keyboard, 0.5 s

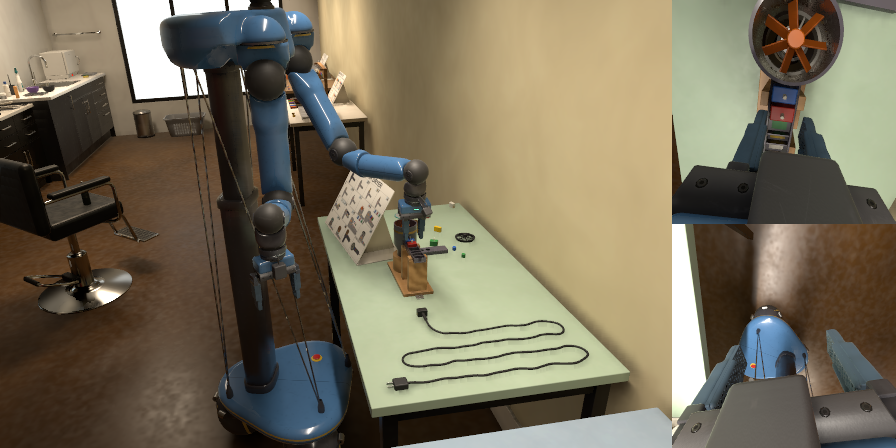R -185 697 1140, 0 100 0, -88 0 -47, 94. L 214 705 1508, -1 99 14, 99 0 10, 38. Base. Camera 886, -2 40 92, 100 5 0

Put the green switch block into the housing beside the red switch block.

L> d40 r36 w64 e37 z10
